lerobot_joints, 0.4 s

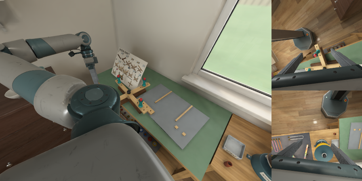R joints 111 48 -96 97 -75 98 -131, 603 -303 391, 0 0 -100, 0 100 0, 128. L joints 82 133 -87 110 111 -94 -28, 100 652 254, -3 -32 -95, 10 94 -33, 125. Torso joints 728. Base. Head 62 45. Camera 91 73 695, 33 62 -71, 88 -47 0
{"right_j1.pos": 111.3, "right_j2.pos": 47.8, "right_j3.pos": -95.8, "right_j4.pos": 96.8, "right_j5.pos": -74.6, "right_j6.pos": 98.3, "right_j7.pos": -130.6, "right_grip.pos": 100, "left_j1.pos": 81.8, "left_j2.pos": 132.5, "left_j3.pos": -86.6, "left_j4.pos": 110.3, "left_j5.pos": 111.1, "left_j6.pos": -94.5, "left_j7.pos": -28.1, "left_grip.pos": 98, "t1.pos": 728.0, "forward.pos": 0.0, "left.pos": 0.0, "turn_left.pos": 0.0, "pan.pos": 62.0, "tilt.pos": 45.3}

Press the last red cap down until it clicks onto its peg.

{"right_j1.pos": 111.3, "right_j2.pos": 47.8, "right_j3.pos": -95.8, "right_j4.pos": 96.8, "right_j5.pos": -74.6, "right_j6.pos": 98.2, "right_j7.pos": -130.6, "right_grip.pos": 100, "left_j1.pos": 82.3, "left_j2.pos": 137.5, "left_j3.pos": -80.6, "left_j4.pos": 124.6, "left_j5.pos": 99.2, "left_j6.pos": -91.2, "left_j7.pos": -29.2, "left_grip.pos": 98, "t1.pos": 728.1, "forward.pos": 0.0, "left.pos": 0.0, "turn_left.pos": 0.0, "pan.pos": 61.9, "tilt.pos": 45.3}
